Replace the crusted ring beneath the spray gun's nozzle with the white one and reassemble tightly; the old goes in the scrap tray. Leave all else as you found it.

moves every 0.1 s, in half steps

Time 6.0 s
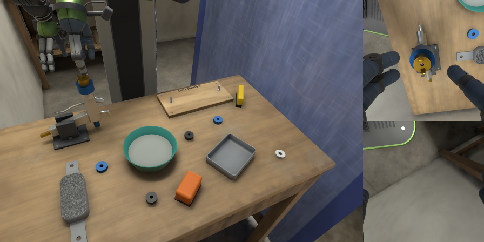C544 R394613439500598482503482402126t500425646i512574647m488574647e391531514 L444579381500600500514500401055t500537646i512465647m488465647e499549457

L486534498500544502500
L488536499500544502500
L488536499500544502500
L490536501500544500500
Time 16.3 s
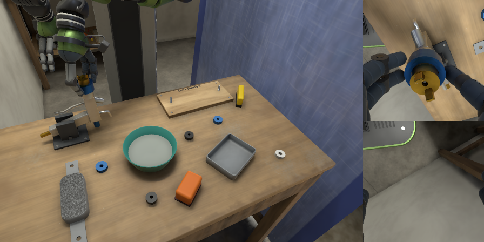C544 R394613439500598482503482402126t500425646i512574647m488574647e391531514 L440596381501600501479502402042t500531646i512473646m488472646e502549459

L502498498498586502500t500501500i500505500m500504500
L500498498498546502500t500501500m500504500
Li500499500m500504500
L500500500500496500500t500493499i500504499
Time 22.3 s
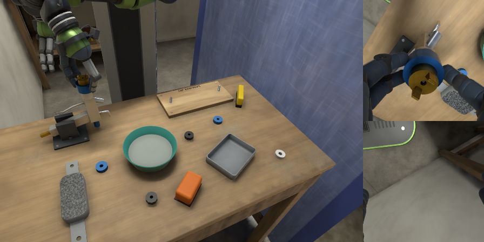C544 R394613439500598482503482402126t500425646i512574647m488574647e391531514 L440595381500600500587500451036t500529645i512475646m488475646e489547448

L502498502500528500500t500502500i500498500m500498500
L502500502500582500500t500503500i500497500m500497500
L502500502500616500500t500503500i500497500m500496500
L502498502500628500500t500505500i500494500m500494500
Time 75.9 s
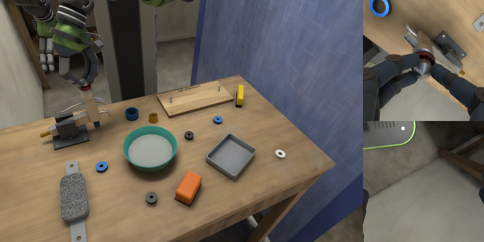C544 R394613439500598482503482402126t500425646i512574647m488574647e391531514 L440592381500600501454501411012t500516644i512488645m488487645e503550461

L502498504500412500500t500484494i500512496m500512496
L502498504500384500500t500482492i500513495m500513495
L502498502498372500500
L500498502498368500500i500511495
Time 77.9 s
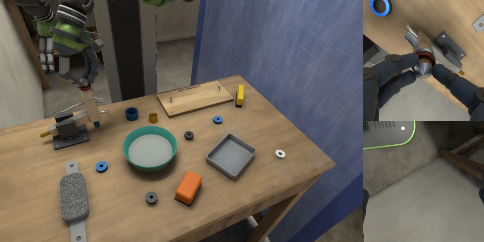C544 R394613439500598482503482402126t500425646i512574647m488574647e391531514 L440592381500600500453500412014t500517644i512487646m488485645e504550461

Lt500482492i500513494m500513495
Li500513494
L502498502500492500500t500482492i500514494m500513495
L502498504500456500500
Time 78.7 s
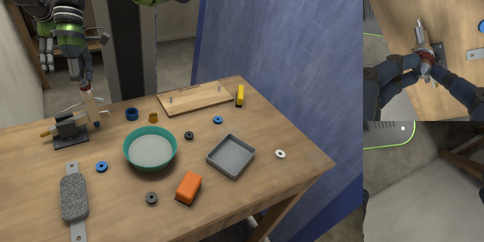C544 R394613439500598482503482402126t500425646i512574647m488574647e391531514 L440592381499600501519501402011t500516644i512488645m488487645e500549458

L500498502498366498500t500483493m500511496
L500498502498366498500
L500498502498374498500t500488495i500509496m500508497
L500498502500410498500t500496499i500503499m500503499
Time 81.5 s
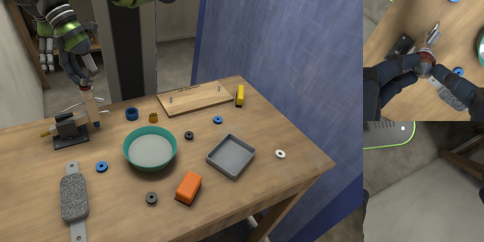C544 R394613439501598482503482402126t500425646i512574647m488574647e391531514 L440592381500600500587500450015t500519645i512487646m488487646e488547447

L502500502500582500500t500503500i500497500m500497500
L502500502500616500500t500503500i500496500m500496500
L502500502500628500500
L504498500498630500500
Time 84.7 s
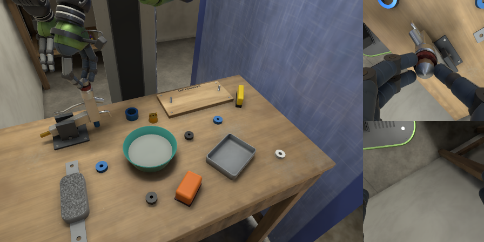C544 R394613439500598482503482402126t500425646i512574647m488574647e391531514 L440592381501600501463501407018t500520646i512485647m488485646e503550460

L500498498498546502500t500492497i500505498m500504498
Lt500486494i500510496m500509497
L502500502500496500500t500484493i500512495m500511496
L502500502500456500500t500483493i500513495m500512496
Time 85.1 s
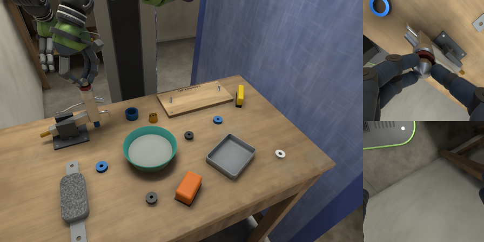C544 R394613439500598482503482402126t500425646i512574647m488574647e391531514 L440592381500600500455500411012t500517644i512488646m488487645e504550461

L502500502500414500500
L502500504500384500500
L502498502500370500500t500485494i500511496
L500500502498366500500i500510496
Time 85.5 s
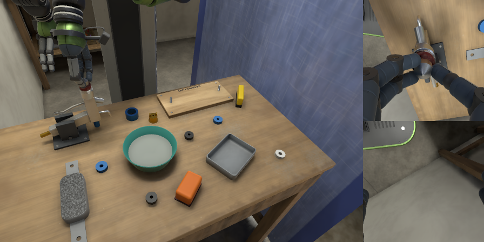C544 R394613439500598482503482402126t500425646i512574647m488574647e391531514 L440592381499600501509501400012t500517644i512488645m488488645e500549458

L500498502498366498500
L500498502498366498500
L500498502500374498500t500489496i500507497m500508497
L500498502500410498500t500496499i500503499m500503499
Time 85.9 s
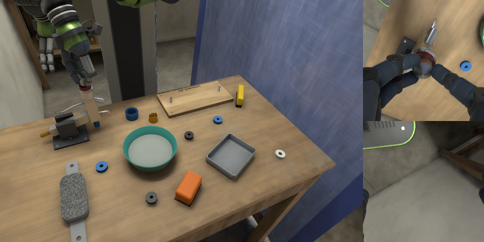C544 R394613439500598482503482402126t500425646i512574647m488574647e391531514 L440592381499600500582501443012t500517644i512488646m488488645e491548450

L500498502500460498500t500501500i500499500m500499500
L500500502500526498500t500502500i500498500m500498500
L502500502500582500500t500503500i500497500m500497500
L502500502500616500500t500503500i500496500m500496500
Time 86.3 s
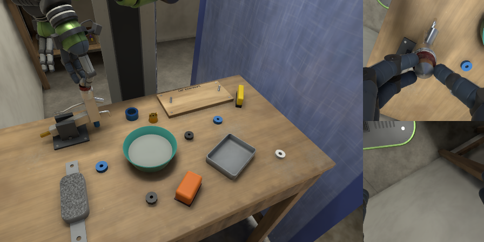C544 R394613439501598482503482402126t500425646i512574647m488574647e391531514 L440592381500600500570501429018t500521645i512485646m488485645e490548450

L502498502500628500500
L502498500498630500500
L504498500498630500500t500497501i500502501m500502501
L504498500498630502500
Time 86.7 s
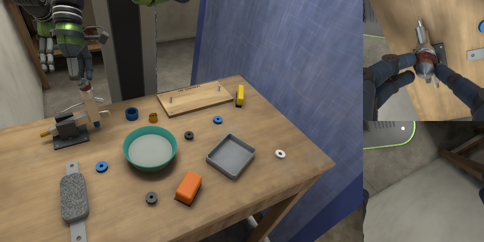C544 R394613439500598482503482402126t500425646i512574647m488574647e391531514 L440592381501600501499501400020t500521645i512484646m488484646e500549457

L502498498498624502500t500496501
L500498498498588502500t500498499i500501500m500500499
Lt500492496i500505497m500504498
Lt500487494i500509496m500508497
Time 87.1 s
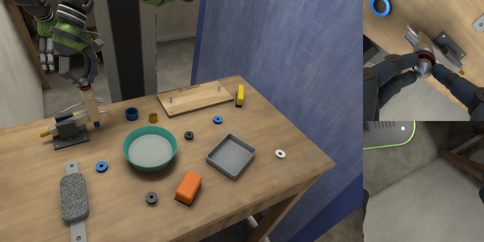C544 R394613439500598482503482402126t500425646i512574647m488574647e391531514 L440592381500600500453500412014t500518645i512486646m488486645e503550461

Lt500486494i500510496m500510497
Lt500484493i500512495m500511496
L502498502500492500500
L502498502500456500500t500485494m500511496
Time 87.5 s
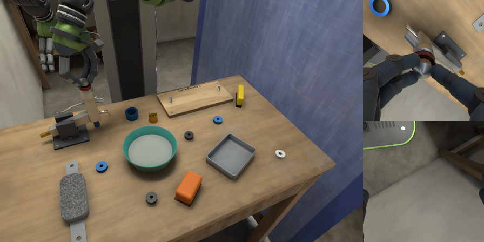C544 R394613439500598482503482402126t500425646i512574647m488574647e391531514 L440592381500600500455500411012t500516644i512488645m488487645e504550461

L502500504500416500500t500486494i500511496m500510496
L502498504500384500500t500487495i500510497
L502498502500372500500i500509497m500509497
L500498502498368500500i500508497
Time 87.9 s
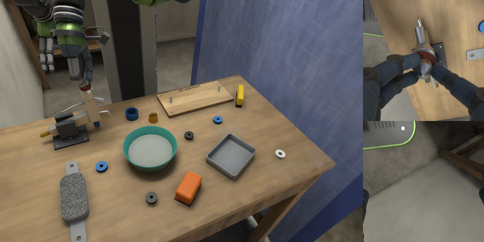C544 R394613439500598482503482402126t500425646i512574647m488574647e391531514 L441592381499600501519501402012t500517644i512488646m488487645e500549458

L500498502498366498500t500487495
L500498502498366498500
L500498500500374498500
L500494500500412498500
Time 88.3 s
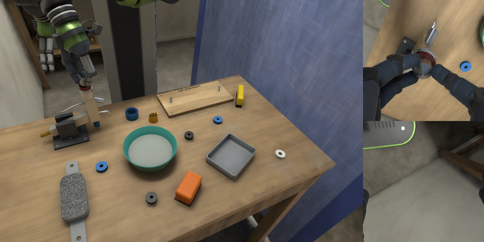C544 R394613439500598482503482402126t500425646i512574647m488574647e391531514 L440592381499600500582501443012t500517644i512488646m488487645e491548450

L500490500500454498500
L502490502
L502494502t500488496i500508497
hold
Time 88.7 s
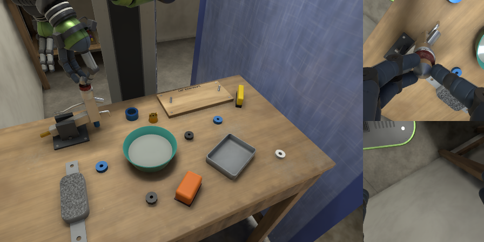C544 R394613439500598482503482402126t500425646i512574647m488574647e391531514 L440590381500600500589500454012t500517644i512488646m488487646e488547447

hold
hold
L502478500498504504500
L508458503493508507500
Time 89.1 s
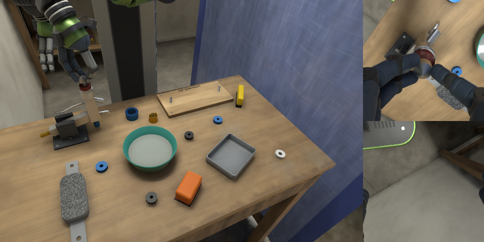C544 R394613439501598482503482402126t500425646i512574647m488574647e391531514 L440589381499600499588501452012t500516644i512488646m488487646e488547447

L526434505489510509500
L549424507487510509500
L582426509489506507500t500489496m500510496
L607440512494500503500
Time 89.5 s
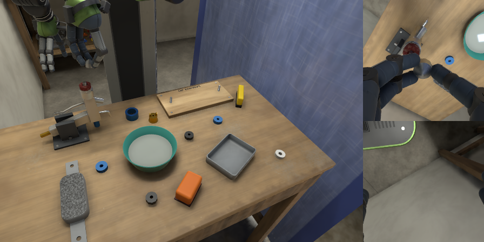C544 R394613439501598482503482402126t500425646i512574647m488574647e391531514 L450576382494600493585502448012t500517644i512488646m488487646e494549452

L623460513500494498500
L629476514505490494500
L631492512509484493500
L629506512511482491500
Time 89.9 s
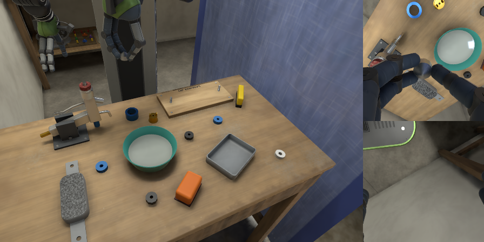C544 R394613439500598482503482402126t500425646i512574647m488574647e391531514 L469572384495600494588501453012t500517644i512488646m488487646e503550460

L625528512511482491500
L617550513509486493500
L603574511504488496500
L589594510502492498500
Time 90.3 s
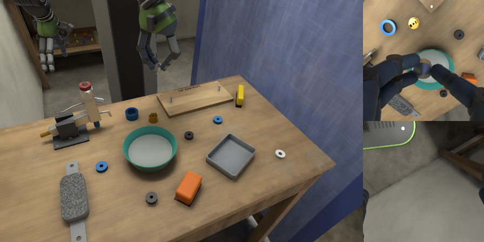C544 R394613439500598482503482402126t500425646i512574647m488574647e391531514 L492582386499600500592501462012t500517644i512488646m488487646e507549468

L572612508500494498500
L554622506500494498500
L540628506498494498500
L530630503498494500500
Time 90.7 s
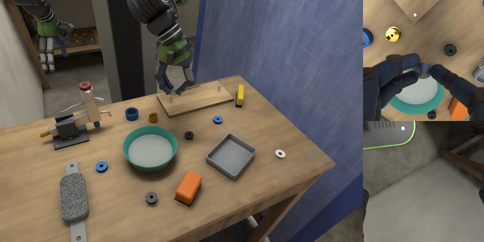C544 R394613439500598482503482402126t500425646i512574647m488574647e391531514 L502603387500600500594500465012t500517644i512488646m488487646e508549475

L520630504498494500500
L514628504500494500500
L508618503
L506602503500496500500
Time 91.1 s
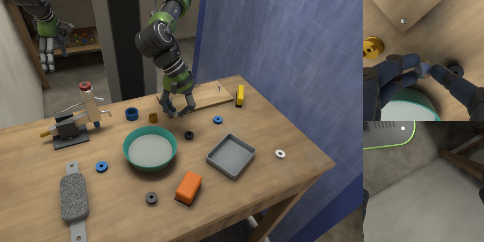C544 R394613439500598482503482402126t500425646i512574647m488574647e391531514 L504625387500600501595501468012t500517644i512488646m488487646e507549474

L502576500
L500552500498498500500
L500536500
L500526500
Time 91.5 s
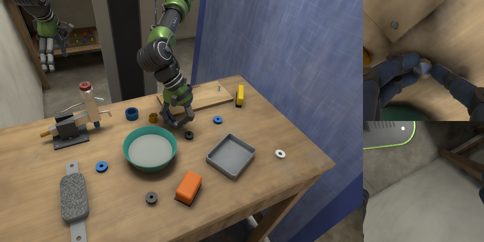C544 R394613439500598482503482402126t500425646i512574647m488574647e391531514 L504635387500600500595500469012t500517644i512488646m488487646e506549471

L500514500
Lm500511495
hold
hold
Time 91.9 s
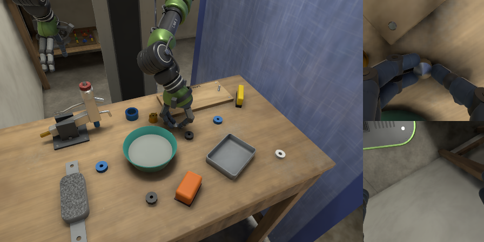C544 R394613439500598482503482402126t500425646i512574647m488574647e391531514 L504636387500600500595500469012t500517644i512488646m488488645e506549471

Lt500492497i500506497m500509496
Lt500494498i500505498m500507497
L498500500
hold
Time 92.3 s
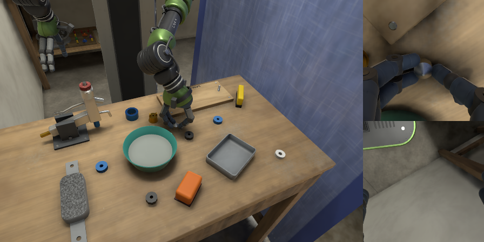C544 R394613439500598482503482402126t500425646i512574647m488574647e391531514 L504636387500600500595500469013t500517644i512488646m488488645e506549471

hold
hold
Lt500495499i500503499m500505498
Lt500498500i500501500m500502500
Lt500501500i500499500m500499500
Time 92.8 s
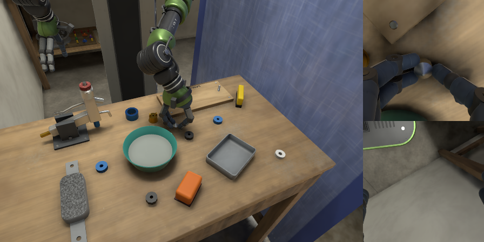C544 R394613439500598482503482402126t500425646i512574647m488574647e391531514 L504636387500600500595500469014t500518645i512487646m488487646e506549470

L500496502
L500478502t500502500i500499500m500499500
L500454500t500502500i500497500m500498500
L500422500500504500500t500508500i500489500m500490500
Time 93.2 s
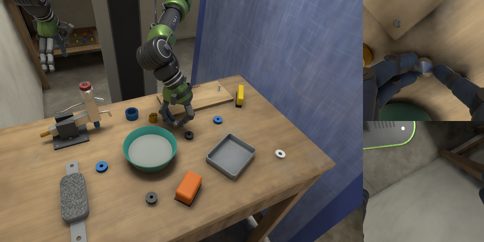C544 R394613439500598482503482402126t500425646i512574647m488574647e391531514 L504631387500600500595500469019t500521645i512484646m488485646e506549472

L498400500500508500500t500510500i500487500m500487500
L496384502500512500500t500507501m500489501
L490378501500514500500
L484374500500514500500t500501500
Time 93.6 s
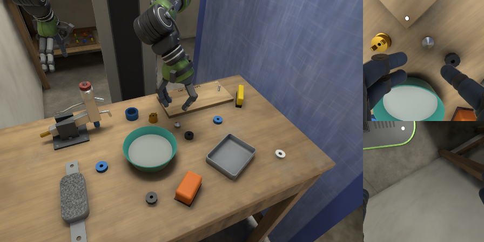C544 R394613439500598482503482402126t500425646i512574647m488574647e391531514 L503611387500600499593500462039t500529646i512473646m488473646e508548477

L478374498500514500500
L468376497502514500500
L460380498502514500500
L446386494502512500500
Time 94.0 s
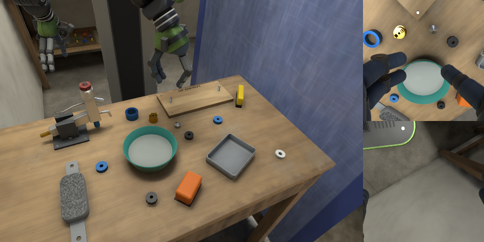C544 R394613439500598482503482402126t500425646i512574647m488574647e391531514 L497589386500600500589500455040t500529645i512472646m488473647e508548476

L432394495500512500500
L414410493500514500500
L400428491500514500500
L386452490502514500500
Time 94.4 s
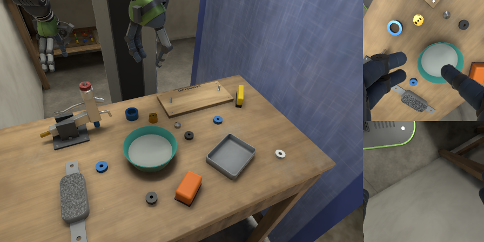C544 R394613439500598482503482402126t500425646i512574647m488574647e391531514 L482574385500600499585499448040t500529645i512472646m488473647e506549466

L379472489502514500500
L375492488502514500500
L375504488500512502500
L374518490500512502500
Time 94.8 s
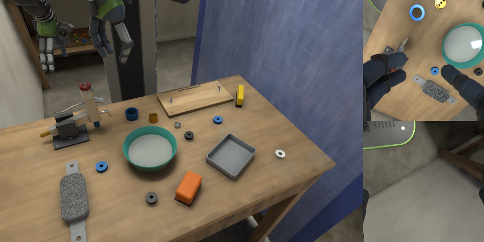C544 R394613439500598482503482402126t500425646i512574647m488574647e391531514 L463573383501600500581499442040t500529645i512472646m488473647e499549455

L380530491500514502500
L396548493500514502500
L418560493500512502500
L448562496500508502500
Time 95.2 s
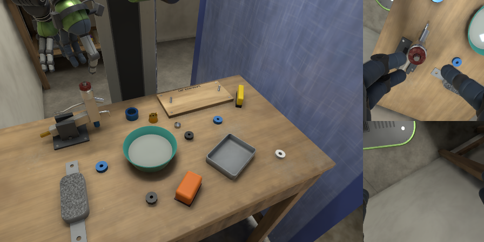C544 R394613439500598482503482402126t500425646i512574647m488574647e391531514 L442581381501600500576499435040t500529645i512472646m488472647e491548449

L474554499500506502500
L492536501500504502500
hold
hold
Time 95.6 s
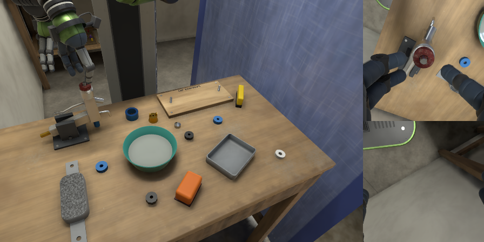C544 R394613439500598482503482402126t500425646i512574647m488574647e391531514 L440587381500600500575500433040t500529645i512472646m488473647e490548449

hold
hold
L502514500
L502530500
L502536500
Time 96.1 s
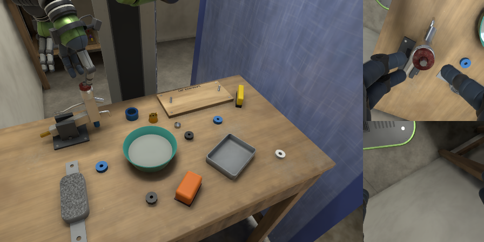C544 R394613439501598482503482402126t500425646i512574647m488574647e391531514 L440589381500600500575500433040t500529645i512472646m488473647e490548450

L502532500
L502524500
L502520500
hold
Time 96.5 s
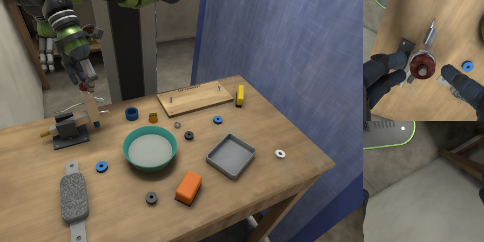C544 R394613439500598482503482402126t500425646i512574647m488574647e391531514 L441595381500600500575500433040t500529645i512472646m488473647e491548450

hold
hold
Lt500496500i500503500m500504500
Li500504500m500505500
Lt500496500m500505500
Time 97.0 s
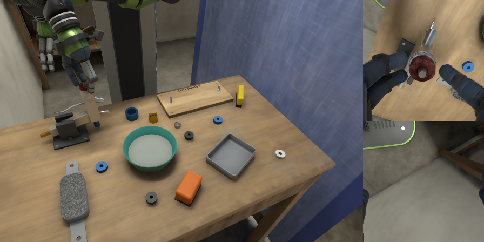C544 R394613439500598482503482402126t500425646i512574647m488574647e391531514 L441595381500600500575500433035t500526645i512474646m488475647e491548450

Lt500496500i500504500m500505500
Lt500496500i500504500m500505500
Lt500496500m500505500
Lt500496500i500504500m500505500
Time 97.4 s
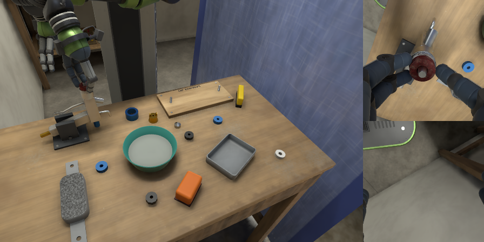C544 R394613439500598482503482402126t500425646i512574647m488574647e391531514 L441595381500600500575500433025t500522645i512479646m488481647e491548450

Lt500496500i500504501m500500499
Lt500501500
Lt500494498i500503499m500506498
Lt500482493i500512495m500516495
Lt500477490i500516493m500520494
hold
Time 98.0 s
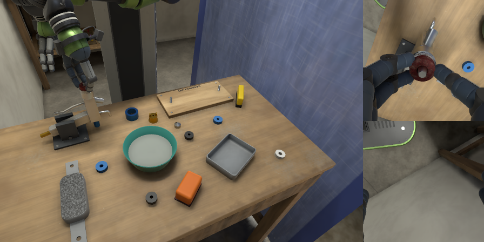C544 R394613439500598482503482402126t500425646i512574647m488574647e391531514 L441595380500600500575500433020t500519645i512482646m488482646e491548450

Lt500478490i500516494m500518493
Lm500519493
Li500517493m500519492
Lt500477489m500520492
Lt500476489i500518493
hold
Lt500475488i500519492m500521491
Li500520492
Lt500474488m500522491
Lt500474487i500521491
Lt500473487
L502498504t500473486m500523490
Lt500472486i500522490m500524490
hold
Lt500471485i500523489m500525489
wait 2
L502490504
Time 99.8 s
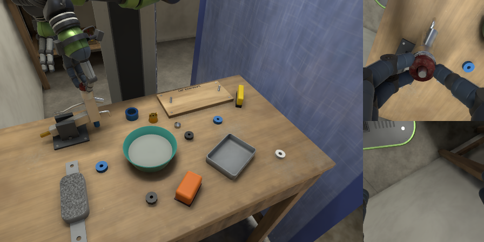C544 R394613439501598482503482402126t500425646i512574647m488574647e391531514 L441595380499600500575500433019t500519644i512482646m488483646e491548450

L502482504
L502476504
L502470502
L502468504
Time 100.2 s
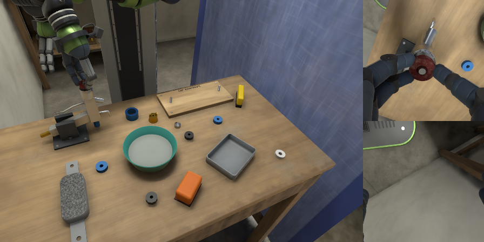C544 R394613439501598482503482402126t500425646i512574647m488574647e391531514 L441593380500600500575500433019t500519644i512482646m488483646e491548450

L502462504
L502464504
L502466502
hold
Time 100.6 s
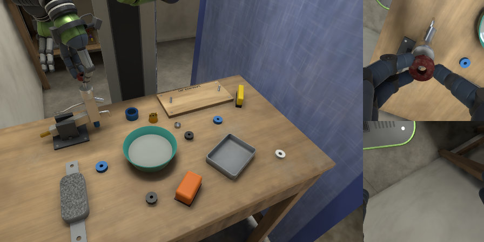C544 R394613439500598482503482402126t500425646i512574647m488574647e391531514 L441587381500600500575500433019t500518644i512482646m488483646e491548450

L502492500
L502504500
hold
hold
